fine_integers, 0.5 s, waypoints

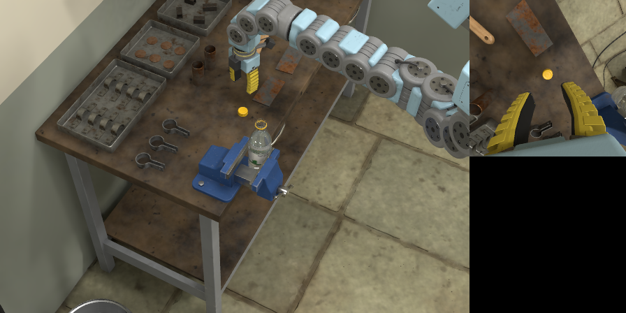R 803 156 132, 0 0 -100, -99 -13 0, 48. Base. Camera -390 983 1656, 51 -34 -79, -56 -83 0
80329,15621,13181,-23648,20662,-28,4819,0,0,0

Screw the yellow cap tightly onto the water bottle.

80350,15738,6217,-23648,20645,-35,4743,-15,-15,0
